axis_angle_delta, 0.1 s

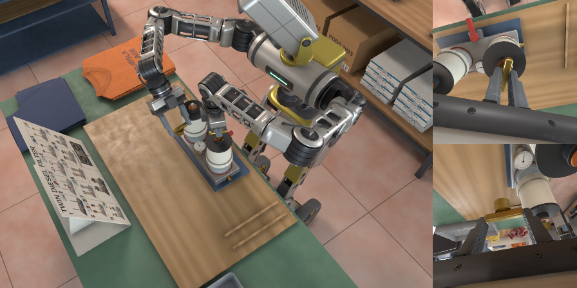R 436 -118 238, 3 57 -82, -100 5 0, 57. L 362 -15 250, -6 3 -100, 56 83 -1, 11. Base. Camera 849 550 1262, -37 -43 -82, -74 67 -2

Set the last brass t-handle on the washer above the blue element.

right position: -4.3 -2.2 3.5; rotation: 0.02 0.01 1.00 10.7; gripper: 5.0
left position: 0.1 0.0 -0.4; rotation: 0.86 0.50 0.00 0.4; gripper: 0.0
base: 0.0 0.0 0.0
